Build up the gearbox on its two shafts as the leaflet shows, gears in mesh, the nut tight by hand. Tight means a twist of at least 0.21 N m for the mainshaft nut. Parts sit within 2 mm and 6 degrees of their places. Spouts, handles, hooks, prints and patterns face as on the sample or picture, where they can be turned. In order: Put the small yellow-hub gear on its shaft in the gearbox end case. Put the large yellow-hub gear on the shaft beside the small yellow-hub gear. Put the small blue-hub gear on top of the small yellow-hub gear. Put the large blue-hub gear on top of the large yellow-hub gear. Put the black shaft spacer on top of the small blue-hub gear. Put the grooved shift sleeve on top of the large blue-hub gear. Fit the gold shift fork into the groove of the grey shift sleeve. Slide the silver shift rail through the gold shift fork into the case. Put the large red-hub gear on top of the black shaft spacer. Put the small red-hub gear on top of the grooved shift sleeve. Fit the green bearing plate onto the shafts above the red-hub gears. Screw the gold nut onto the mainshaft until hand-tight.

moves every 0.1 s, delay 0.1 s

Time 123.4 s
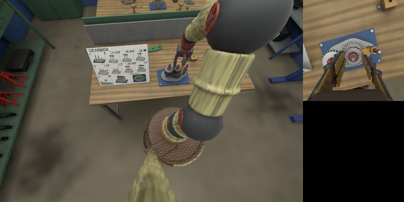C569 R550668389502598518599500488049e538534296

R483469528498511500500
R478485539498513501500
R475500544498515501500
R475510544498516501500
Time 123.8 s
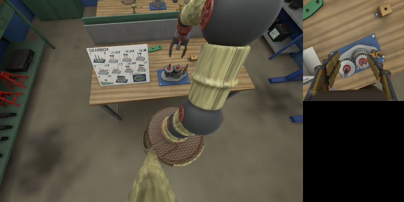C569 R543658402505599514596500472071e536534301

R475513542498517502500
R475516540499517502500
R476518539499518502500
R476520539499518502500
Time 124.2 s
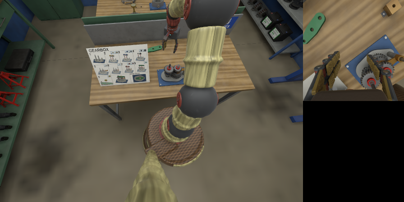C569 R532664420506599509585499448072e533542320

R477521539499518502500
R477523538499518503500
R477524538499518503500
R477524538500517503500
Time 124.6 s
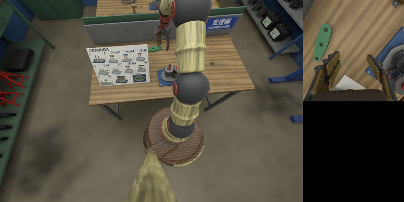C569 R522674437505600504568499427072e528554339

R477525537500516502500
R477526537500516502500
R477527536500515503500
R480526534501512503500
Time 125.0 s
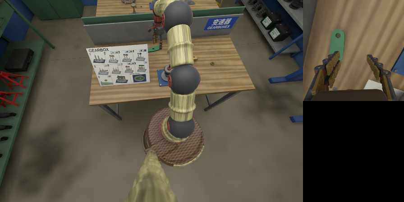C569 R512686454503600500548499412072e523571356

R483523529501510502500
R488518520501507501500
R493512511502504501500
R497505504502502501500
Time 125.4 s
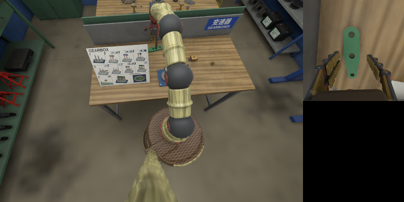C569 R505696465501600499535499406072e520588366

R499499500
hold
hold
R500505499
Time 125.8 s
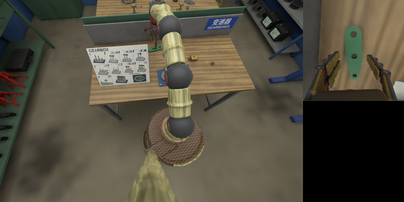C569 R505697466500600501534501406071e520590367

R500511498
R500515497500501500500
R500514498
R500513498
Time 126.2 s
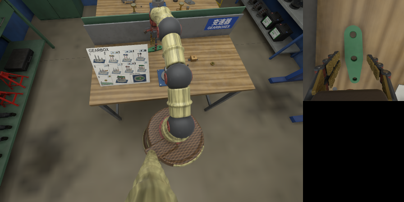C569 R505703466500600501533501406072e520592368

R500510498
R500505498
hold
hold
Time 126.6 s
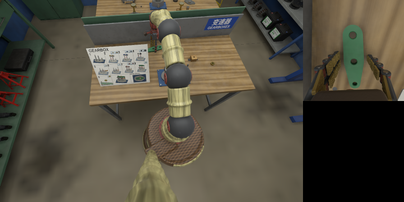C569 R505707466500600501533501406072e519595369

hold
hold
R500498499500500500460
R500498499500500500460
R500498498500500500460
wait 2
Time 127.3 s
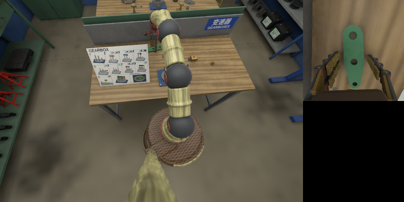C569 R505707466500600501533501406072e519595369

hold
hold
hold
R500498499500500500460
R500498499500500500460
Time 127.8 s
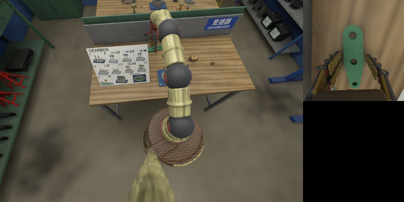C569 R505707466500600501533501406062e519595369

R500498498500500500460
R499498498500500500490
R499498498500500500490
R499498498500500500490
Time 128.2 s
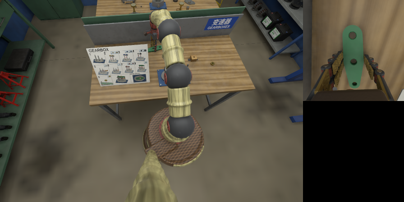C569 R505707466500600500533500406053e519595369

hold
hold
R500498499
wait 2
R500490498
R500482498500498500500
R502474495501493500500
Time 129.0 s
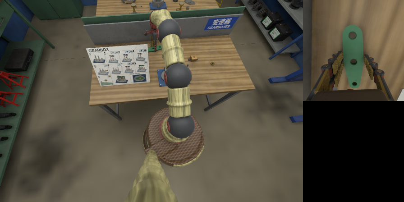C569 R505706465500600500533500406053e520595369

R504472490500487500500
R507471486500483500500
R508474483500482499500
R509478482500481499500
